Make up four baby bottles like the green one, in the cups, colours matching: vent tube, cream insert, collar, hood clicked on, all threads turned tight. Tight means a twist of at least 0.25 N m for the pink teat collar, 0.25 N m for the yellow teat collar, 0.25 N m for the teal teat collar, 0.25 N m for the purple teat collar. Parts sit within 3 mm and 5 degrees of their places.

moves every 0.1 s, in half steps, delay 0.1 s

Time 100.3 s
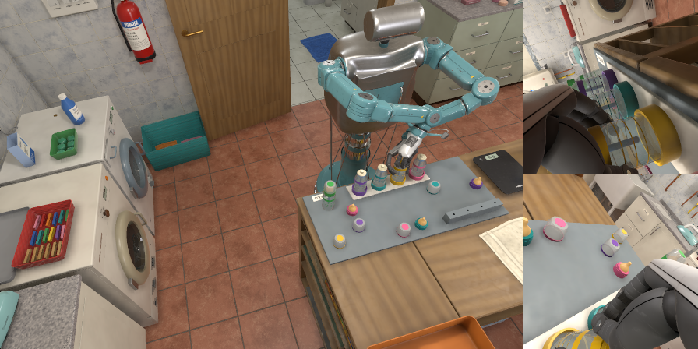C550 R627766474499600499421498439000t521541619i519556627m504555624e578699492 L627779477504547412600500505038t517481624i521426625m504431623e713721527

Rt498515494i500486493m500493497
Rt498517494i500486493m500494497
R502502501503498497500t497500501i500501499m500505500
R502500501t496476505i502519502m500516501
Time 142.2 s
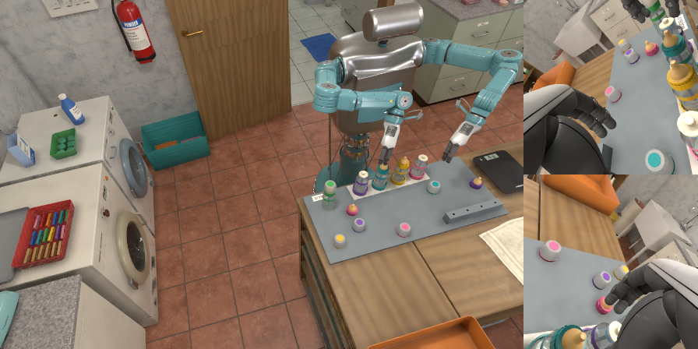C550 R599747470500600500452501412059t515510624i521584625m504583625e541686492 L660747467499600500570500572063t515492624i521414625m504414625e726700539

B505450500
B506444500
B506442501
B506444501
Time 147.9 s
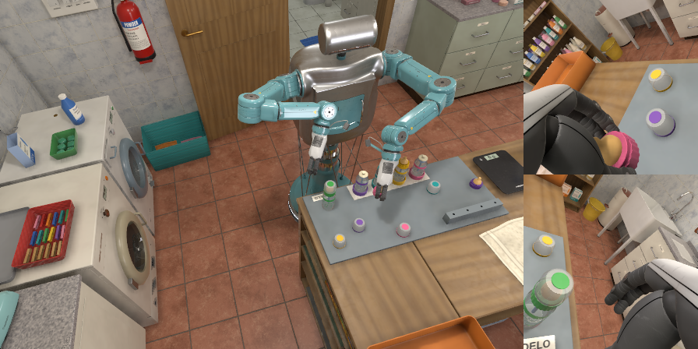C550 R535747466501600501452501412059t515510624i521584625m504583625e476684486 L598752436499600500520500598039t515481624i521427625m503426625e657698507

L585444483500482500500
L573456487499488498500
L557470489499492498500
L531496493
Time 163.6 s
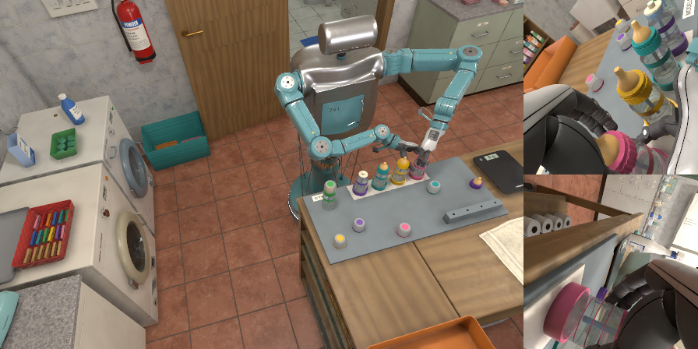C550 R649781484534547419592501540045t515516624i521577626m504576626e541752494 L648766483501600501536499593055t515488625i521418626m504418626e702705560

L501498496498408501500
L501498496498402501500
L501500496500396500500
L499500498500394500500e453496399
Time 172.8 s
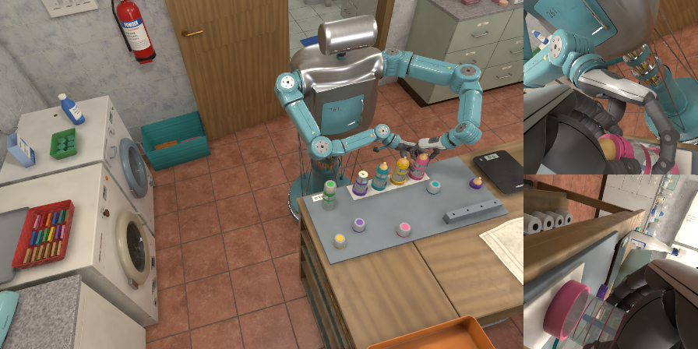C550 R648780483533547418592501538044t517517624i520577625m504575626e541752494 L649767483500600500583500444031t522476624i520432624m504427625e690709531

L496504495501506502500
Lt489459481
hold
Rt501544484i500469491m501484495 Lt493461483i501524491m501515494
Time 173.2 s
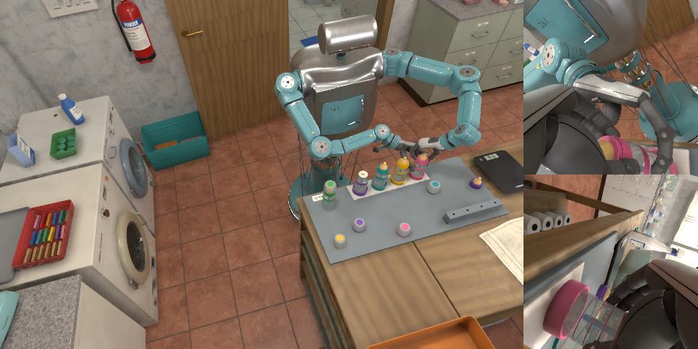C550 R648780483533547418592501538044t517517624i520577625m504575626e541752494 L649767483500600501582500443031t522476624i520432624m504428625e689709531

Rt500522496i500486498m500493498 L496502495t494482495i501511497m501507498
R504502505t500499500i500501500m500501500 Lt500501500i499500500m500500501
Li499499500m500499500
Rt501500500i500502500m500502500 Lt499501500i499498500m500498500
Rt501500500i500503500m500503500 L499502498t499501500i499498500m500498500
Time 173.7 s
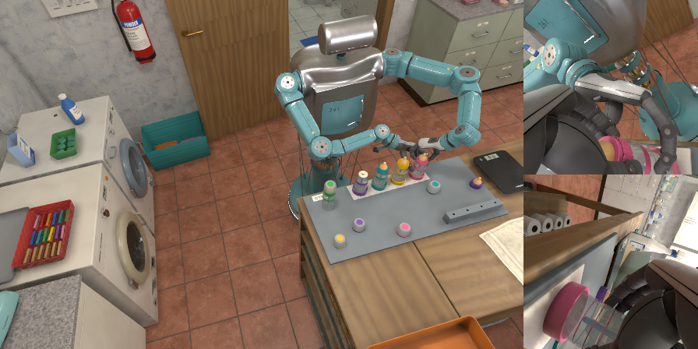C550 R649780484534547419592501539049t516513625i520578626m504576626e541752494 L649767483500600500582500442035t523478624i520430625m504426626e689709530

Rt501499499i500505500m500504500 Lt499503500i499496500m500496500
Rt500494499i501509500m500508500 Lt495511500i500489500m500491499
Rt499492499i501509500m501508499 Lt492515500i501487500m500491499
Rt498495500i501505500 L500486500t493510501i502491501m500495500
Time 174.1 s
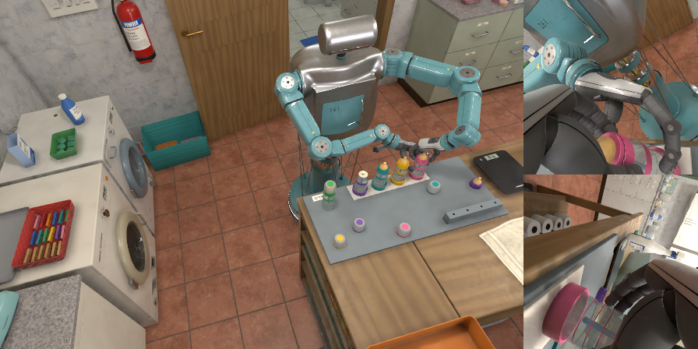C550 R649780484534547419592501540065t516506624i521587626m504585626e541752494 L649767483500600501582501442058t518490624i520418625m504417625e689709530

Rt499500501i501500500 L500470500t496503500i502497500
L499462498500494500500i501500500
Rt500502500i500498500 L501464496500482500500t500498500
R495494510 L502470493500472500500e511482517
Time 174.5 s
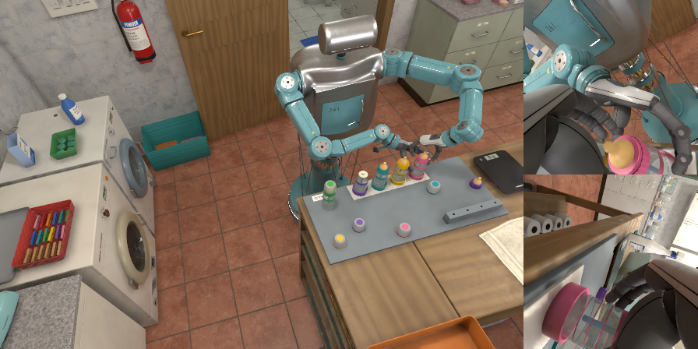C550 R649780484534547419592501540064t515507625i521586626m504586625e541752494 L649760482500600500585500447059t515490624i521417625m504417625e690706531

R489484526 L503472491500466500500
R482474539 L503476489500464500500
R480466544 L502480487500462500500
R483446534 L502484487500460500500
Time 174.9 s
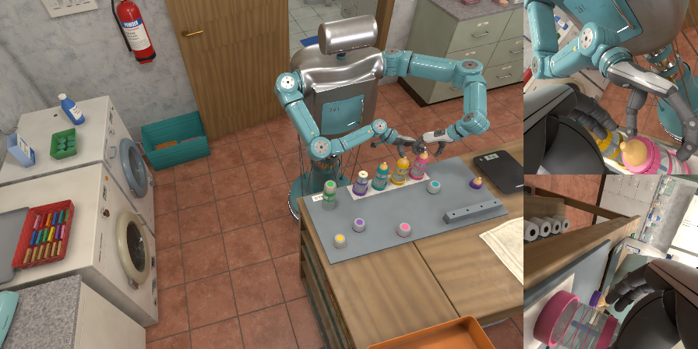C550 R646775491535547419592501540064t516507624i521586626m504586625e540753494 L649755480500600500596500471058t515490624i521417625m504417625e692704536

R489426520 L503486489500460500500
R480420502505504503500e503460474 L503488489500462500500
R459426487512508505500e489440457 L504490486500462500500
R436440473517512507500e469422445 L504492486500462500500
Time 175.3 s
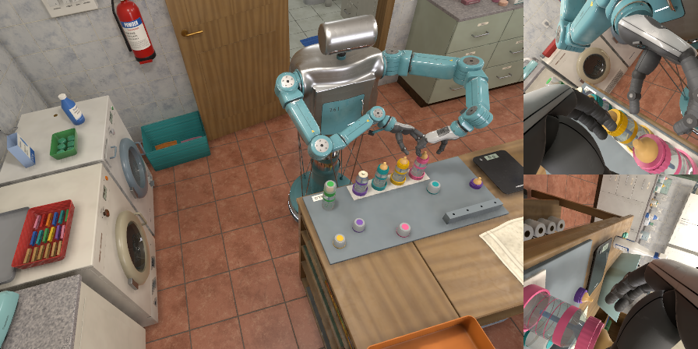C550 R640759492532551420593501537064t516507624i521586626m504586625e540744488 L650752477500600501600500500058t515490624i521417625m504417625e695703540

R419454466523518508500e454432449 L502492487500462500500
R416468464528522508500e448460465 L502490487498462501500
R421476467529522508500 L502490487498462501500
R431482471531522507500 L504490486500462500500
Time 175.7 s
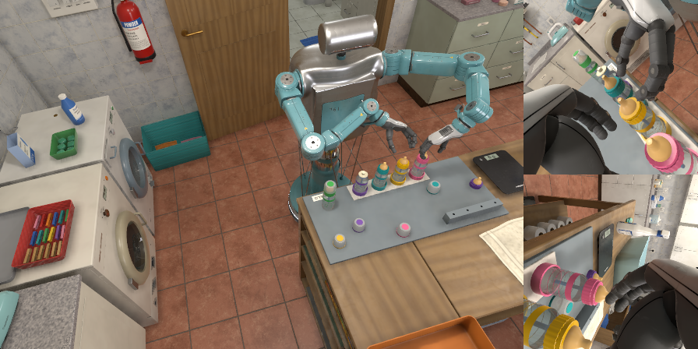C550 R622752486518567428597501525064t516507624i521586626m504586625e530734480 L651750474500600500596500529058t515490624i521417625m504417625e697701545

R438484473531522507500 L504492484500462500500e506488515
R444486473531524505500 L503490482500462500500e505486515
R446486474530524503500 L504488480500462500500e503486511
R447484476532522501500 L506486477500464500500
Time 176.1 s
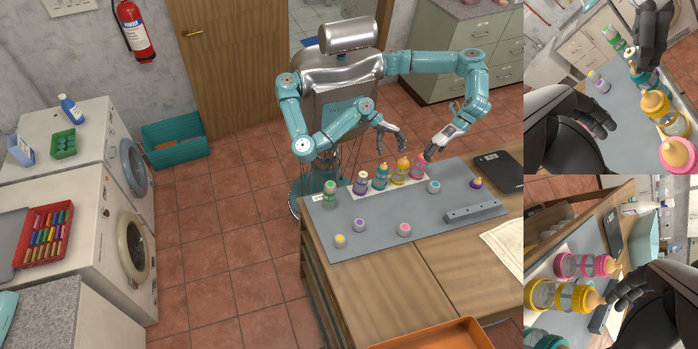C550 R609749480504582443600501508064t516507624i521586626m504586625e522733478 L652747470500600500584500555058t515490624i521417625m504417625e698699548

R447488476532522501500 L506490477500466500500
R446488472532522501500 L504494478500472500500
R444488473531522499500 L504502484500480500500
R440488474530522497500 L502504491
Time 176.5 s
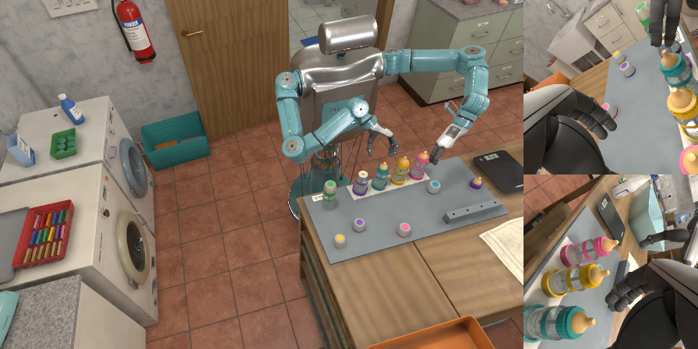C550 R596747475496594467600501491064t516507624i521586626m504586625e513734477 L653747466499600500570500571058t515490624i521417625m504417625e698697547

R438488473530522495500
R428488467530522495500
R416488464530522495500 L500500500500498500500
R412492464527518494500 L500500500
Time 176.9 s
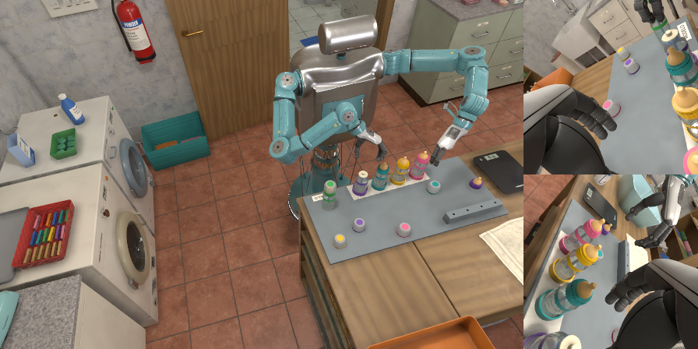C550 R582745470496599487597501477064t516507624i521586626m504586625e499735478 L653747465499600500569500572058t515490624i521417625m504417625e698697547

R414498465521516494500
R433508472515512495500
R455516482510508497500
R478514490
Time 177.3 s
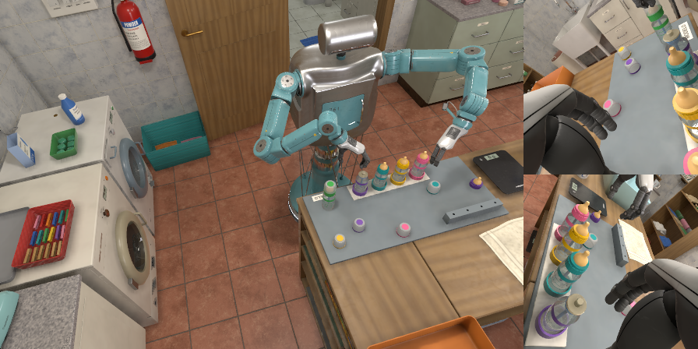C550 R567746464500600500595500468064t516507624i521586626m504586625e486737483 L653747465499600500569500572058t515490624i521417625m504417625e698697547

hold
R500502500501500502500
hold
hold
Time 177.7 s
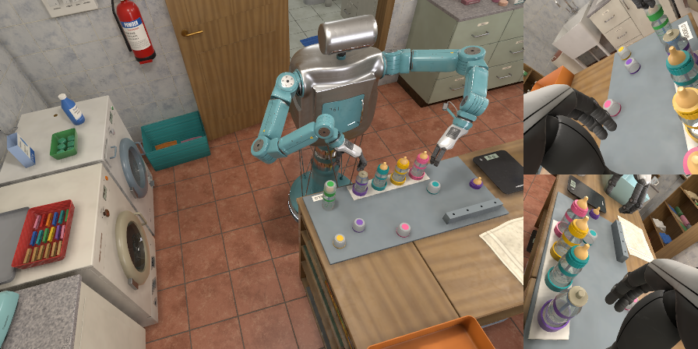C550 R566747464499600500595501468064t516507624i521586626m504586625e485737483 L653747465499600500569500572058t515490624i521417625m504417625e698697547

B494500501
B482498503
B472496504
B471496504
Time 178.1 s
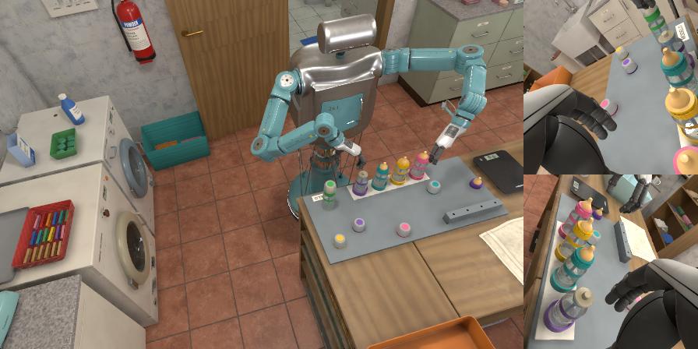C550 R564746472499600500595501469064t516507624i521586626m504586625e483737489 L651746475499600500569500573058t515490624i521417625m504417625e695697555

B482498502
L503504495500500500500
hold
hold
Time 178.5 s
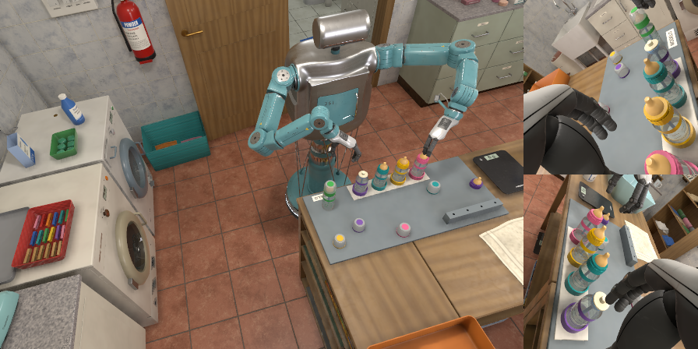C550 R564747474499600500595501469064t516507624i521586626m504586625e482737493 L650747477499600500568500573058t515490624i521417625m504417625e694697560

hold
hold
hold
hold
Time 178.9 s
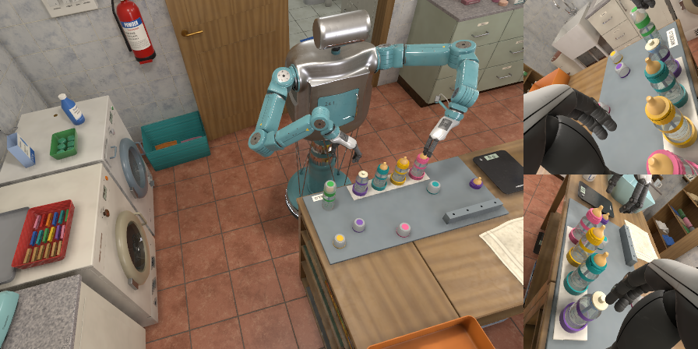C550 R564747474499600500595501469064t516507624i521586626m504586625e482737493 L650747477500600500568500573058t515490624i521417625m504417625e694697560

hold
L502500499
R507500502496496501500 L510500497
R512504505490494503500 L520502496500498500500
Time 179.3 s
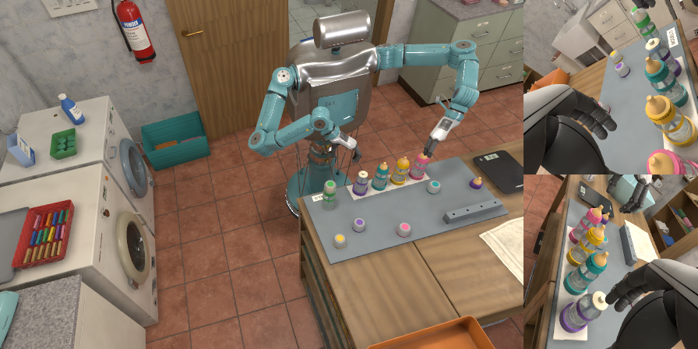C550 R564747475498600498596501470064t516507624i521586626m504586625e482737493 L652747477500600500568500573058t515490624i521417625m504417625e694697560

R517512509485490505500 L533510492500494500500
R522522510479484506500 L545518489500494500500
R522528510475480507500 L554526486500492500500
R519528509471480507500 L561530486500488500500
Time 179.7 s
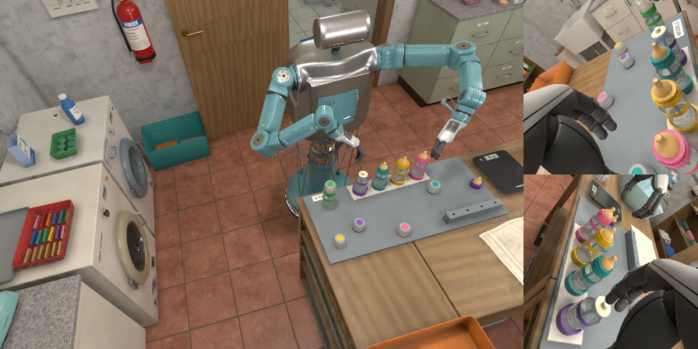C550 R569751476495598481598501482064t516507624i521586626m504586625e485738493 L662751474499600500564500577058t515490624i521417625m504417625e695700560

R516526510470480505500 L564534485500484500500
R514524511470478505500 L566536484500480500500
R511522509470478503500 L568538482499478498500e501508504
R511520507469478501500 L568538482499478498500
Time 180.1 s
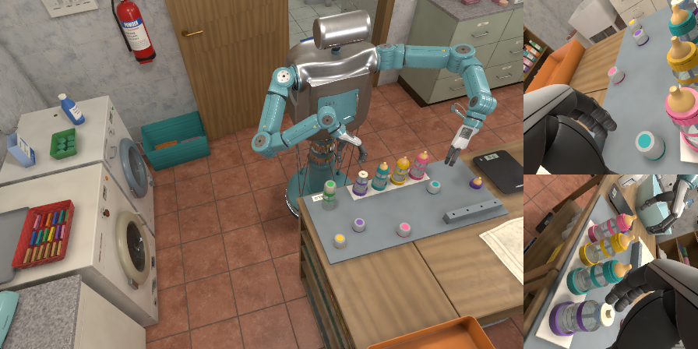C550 R571756477497592461600502495064t516507624i521586626m504586625e484741494 L674758472499600500554500584058t515490624i521417625m504417625e695703561

R509520508469478501500 L566536484500476500500
R509522508468478499500 L566538484500476500500
R511522509470478498500 L566538484499478498500
R511522507470480497500 L564538483499480498500
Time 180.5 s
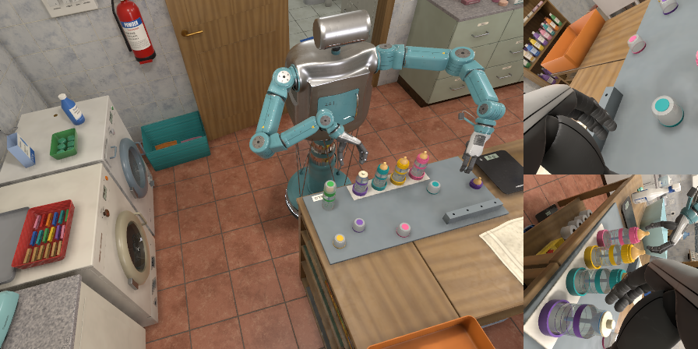C550 R574760478507579439599502513064t516507624i521586626m504586625e481745497 L691767468499600500537500593058t515490624i521417625m504417625e695706559

R508524506469480495500 L562538484500484500500
R509526508469478495500 L558538485500488500500
R508528506469478495500 L551534489499490498500
R508532506471478492500 L541530490499492498500
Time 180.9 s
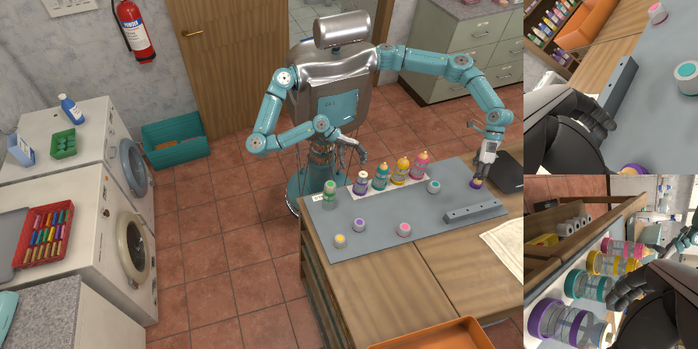C550 R577765479521563425596502528064t516507624i521586626m504586625e475749503 L702775465499600500529500596058t515490624i521417625m504417625e693712555

R506536505474480491500 L529524493
R503538503476482490500 L517518495
R501534502481486493500 L508510498
R498528501488492495500 L502504499500498500500
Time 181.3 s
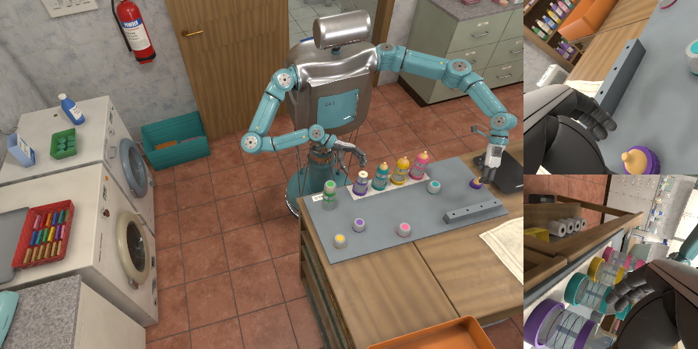C550 R578772480533549419592502539064t516507624i521586626m504586625e469753510 L706778464499600500528500596058t515490624i521417625m504417625e691715552

R498514501493496498500
hold
R500500500
hold
R501502498 L500502500
R506506486 L499516498
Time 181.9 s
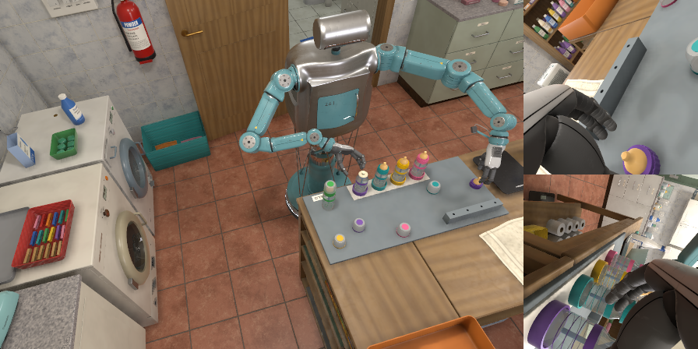C550 R577773480535547419592502540064t516507624i521586626m504586625e468753512 L706778464499600500527500596058t515490624i521417625m504417625e691715552

R513514473 L499532496e493510490
R519522459 L501548496e488518487
R522526454t500503500i500498500m500497500 L499554498t500497500i500503500m501503500
R519522459t500506500i500496500m500495500 L500548500t500495500i500506500m501505500
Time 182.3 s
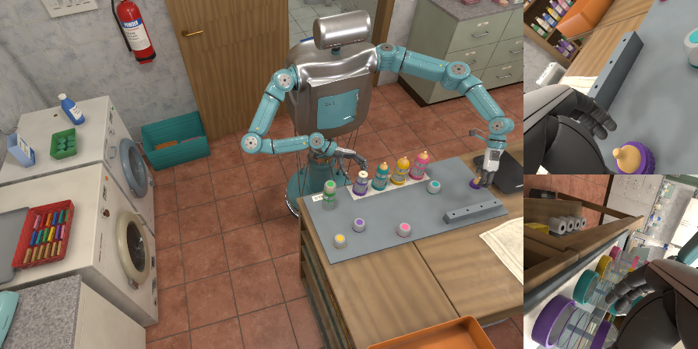C550 R581778472534547419592502540063t516508624i521585626m504586625e472754509 L706787464499600500527500596057t516489624i521417625m504417625e689719549

R514518471 L500536500m500505500
R507510483t499505500i500496500m500495500 L501518502t500496500i500505500m500505500
Rt499504500i500495500m500495500 L500506500t499496500i500505500m500505500
Rt500504500i500495500m500495500 Lt499496500m500505500
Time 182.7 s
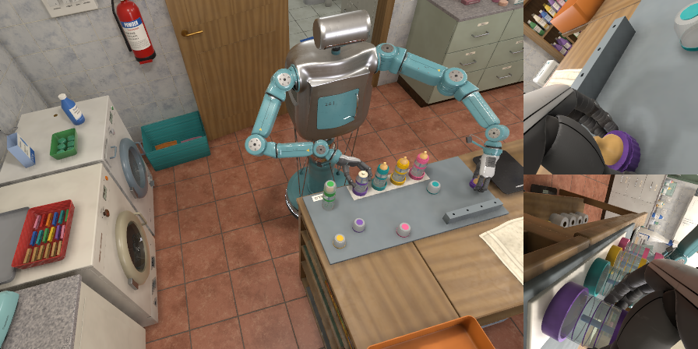C550 R583780468535547419592502540051t515514624i521580626m504579625e474754508 L706792464499600500527500596045t515484624i521424625m504424625e688722548

Rt500504500i500495500m500495500 Lt500496500i500504500m500505500
Rt500499500i500499500m499500500 Lt500501500i500499500m500505500
Rt500507499i500495499m500498499 L498496501t500495499i500502500m500501499
Rt501516498i500490498m500496499 L498480501t501487498i500507499m500503499
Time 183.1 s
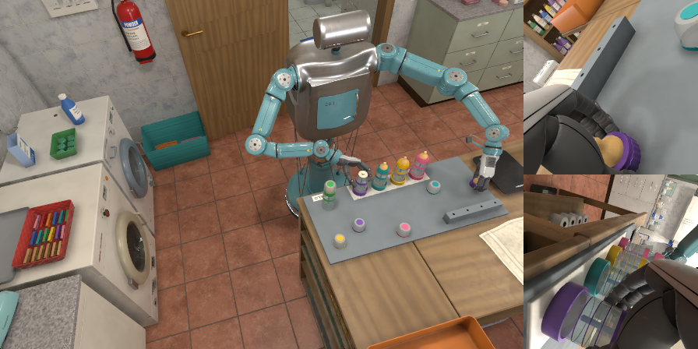C550 R583780468535547419592502540048t515514624i521578626m504577625e474754508 L706792464499600500527500596043t515484625i521426625m504427626e688722548

Rt502522496i500487497m500494498 L494460500500496500500t501478496i500512498m500505498
Rm500494499 L477442501500490500500t501479496i500512498m500507498
Rt502522496i500486498m500492499 L457430502500486500500t501479495i499514497m500509497
L432428504500480500500e521428535
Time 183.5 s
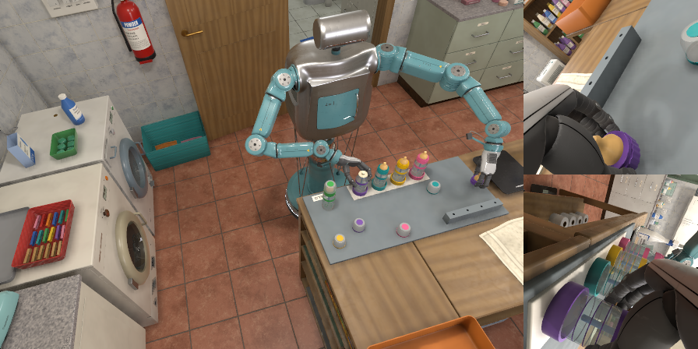C550 R583780468534547419592502540045t515517624i521577625m504577625e474754508 L701780464500600500521500598039t515481624i521427625m504427625e692713553

L413436503500476500500m501509498
L401446504501470502500
L399452503501466502500e497454503
L401458503501464502500e491466490
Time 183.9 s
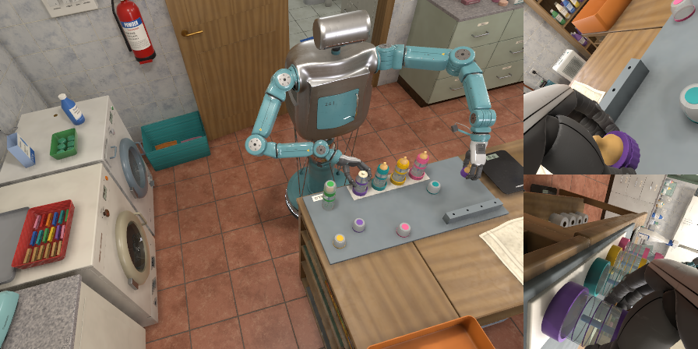C550 R583780468535547419592502540045t515517624i521576625m504576625e474754508 L681768464500600500500500600039t515481624i521427625m504427625e693700557

L404464501501462502500
L411470502500460500500
L416474500500460500500
L421476501500460500500
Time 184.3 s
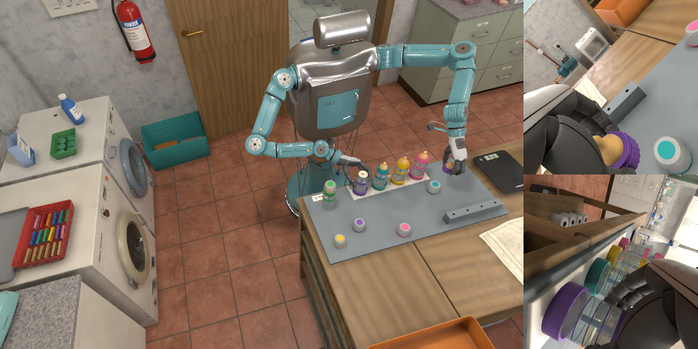C550 R583780468534547419592502540045t515517624i521576625m504576625e474754508 L662761465500600500472500596039t515481624i521427625m504427625e689694550

L421478503499460502500
L421478503499462502500e452476445
L423480502500462500500e443472442
L423480502502460499500e434472440
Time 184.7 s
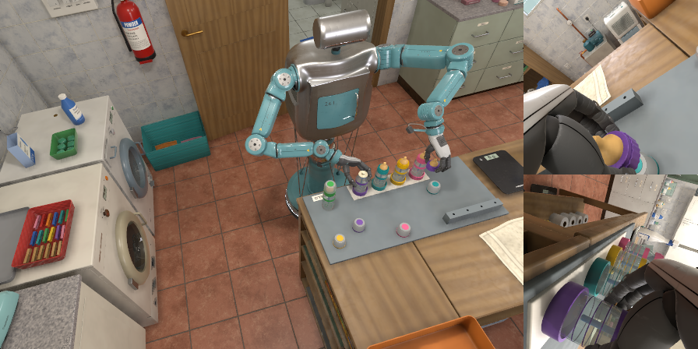C550 R583780468534547419592502540045t515517624i521576625m504576625e474754508 L645756465500600499446501584039t515481624i521427625m504427625e679689539

L421482503502460501500
L417480502500462500500
L413482501500462500500
L406482501500462500500
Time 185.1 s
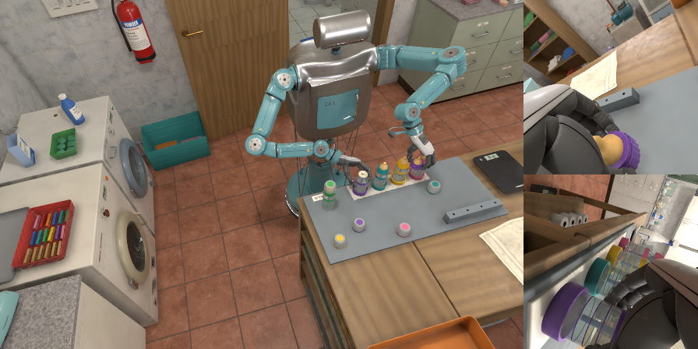C550 R583780468534547419592502540045t515517624i521576625m504576625e474754508 L630753465500600499426500568039t515481624i521427625m504427625e663686526

L401482503500462500500e398492453
L395482504500464500500e392492461
L390482503500468500500e388502467
L388490502500474500500e387518471
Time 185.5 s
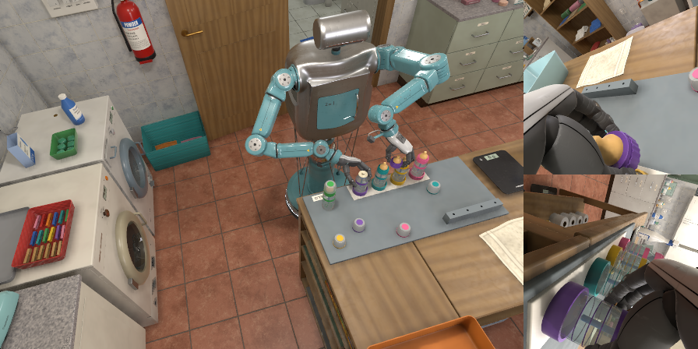C550 R583780468534547419592502540045t515517624i521576625m504576625e474754508 L605748466500600500409500542039t515481624i521427625m504427625e640685517

Re500500500 L392496503500478500500e396544475
L409510502500482500500e416554483
L432526502500486500500e428548490
L461532501498492501500e458540494
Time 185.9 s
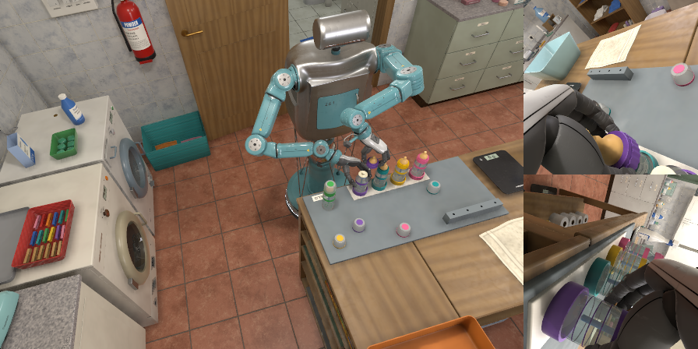C550 R583780468534547419592502540045t515517624i521576625m504576625e474754508 L585750466500600500404500529039t515481624i521427625m504427625e621694513

L485532500498496501500e488536495
L499522498e499524496
hold
L500500500500500500500
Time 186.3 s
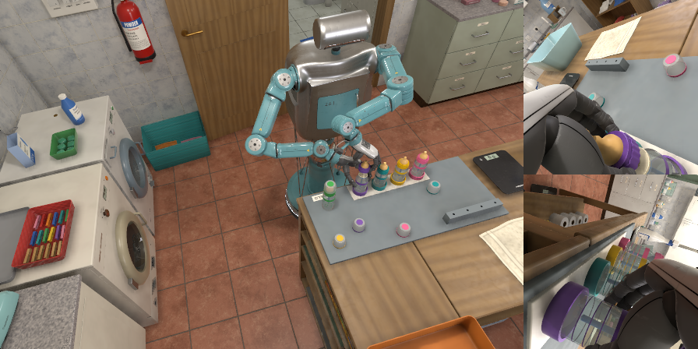C550 R583780468534547419592502540045t515516624i521576625m504576625e474754508 L583755466500600499404500527039t515481624i521427625m504427625e619700512

hold
L500502500
L500514500
L502528499
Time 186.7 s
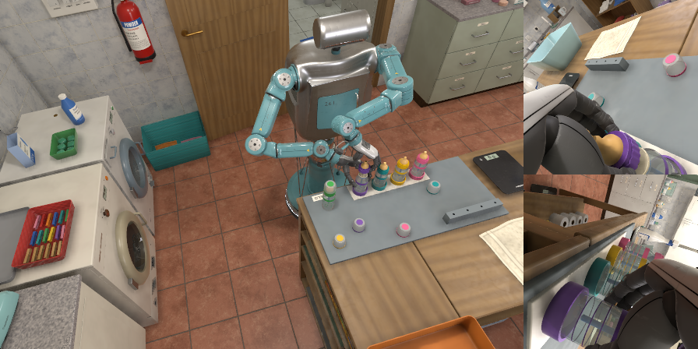C550 R583780468534547419592502540045t515516624i521576625m504576625e474754508 L583756466500600499404500527039t515481624i521427625m504427625e619700512

L502534499
L500534500
L500532500e501530498
L500526500500506500500e508528498
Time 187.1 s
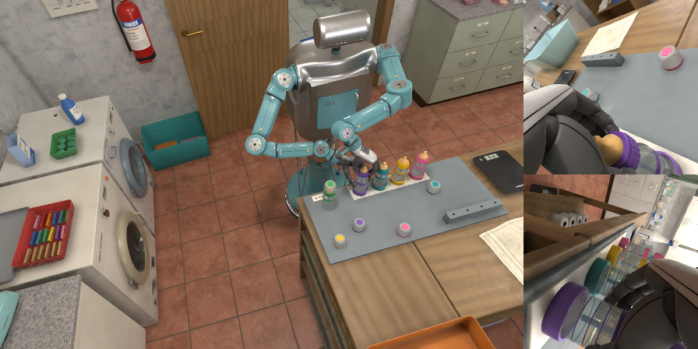C550 R583780468535547419592502540045t515516624i521576625m504576625e474754508 L583763466500600499404500527039t515481624i521427625m504427625e619705512

L500516500500542500500e537510497
L498506501500582500500e573504499
L499506502501602502500e595508503
L498506501501606502500
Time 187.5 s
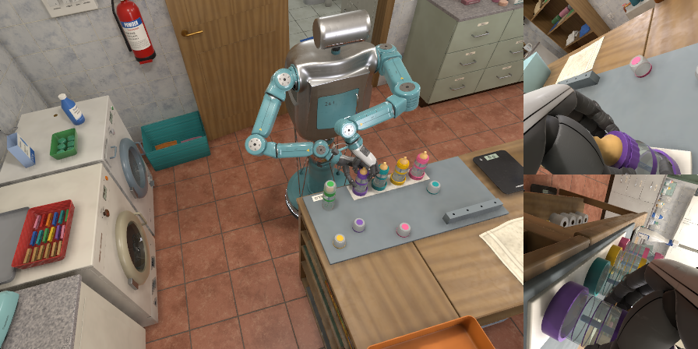C550 R583780468534547419592502540045t515516624i521576625m504576625e474754508 L583765466500600499435500576039t515481624i521427625m504427625e632707512

L498504501500606500500e599504516
L499504502502606499500
L501506502502606499500
L501506502501606502500e578500529
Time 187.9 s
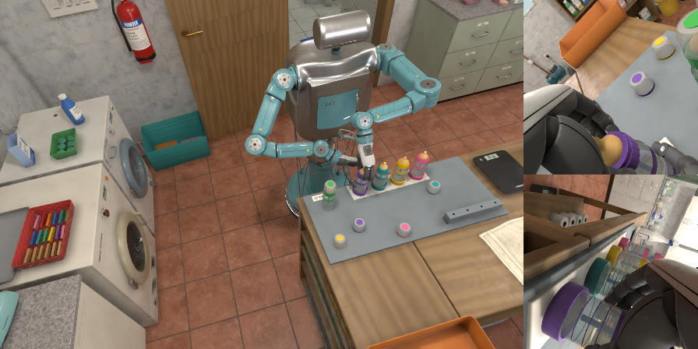C550 R583780468534547419592502540045t515516624i521576625m504576625e474754508 L583765466500600500497500600039t515481624i521427625m504427625e651708516

L501506504501602502500
L501506504502598499500
L502506501502592499500
L502504501501586502500
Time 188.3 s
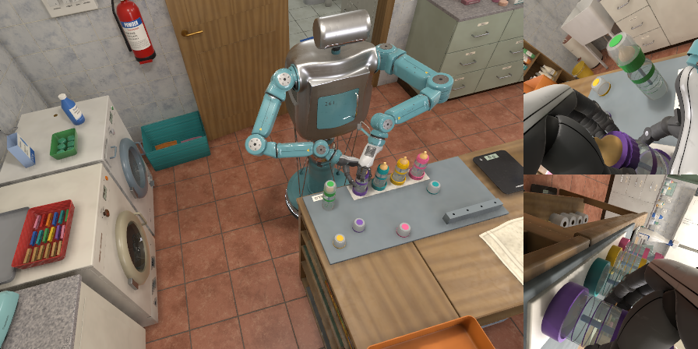C550 R583780468534547419592502540045t515516624i521576625m504576625e474754508 L583765467500600500563500577039t515481624i521427625m504427625e661708521

Rt500522496i499486498m501493498 L502504501501584502500
L502506499500584500500
L502504499500584500500e466552485
L502504499502590499500
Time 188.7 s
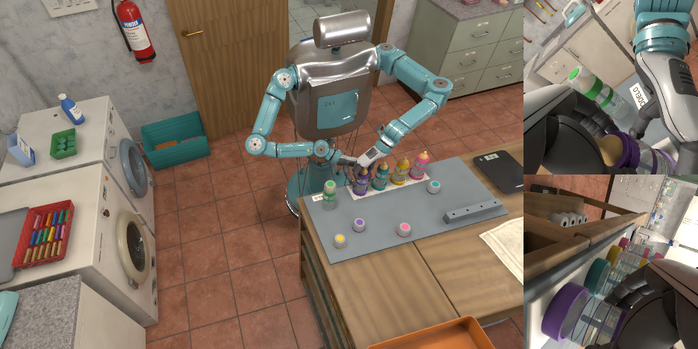C550 R583780468534547419592502540045t515517624i521576626m505576625e475754508 L583765467500600499596500527039t516481624i521427625m504427625e659715520

L504506499502600499500t499481497i500512498m500507498
L502506499502602499500t499491499i500505499m500503499
L502506499500596500500t500501500i499500500m500499500
L502506499500576500500i500499500
